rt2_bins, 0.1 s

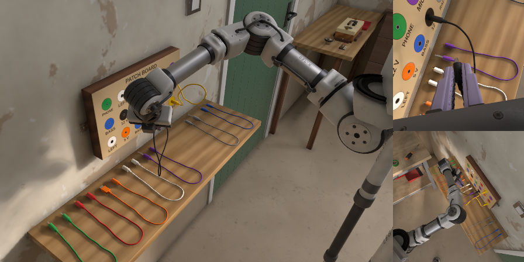R 775 66 1046, 17 -57 -80, -96 -28 -1, 11. Base. Camera 417 737 1608, 26 -75 -61, -93 -36 5

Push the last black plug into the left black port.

0 133 129 129 124 127 149 255 128 128 128
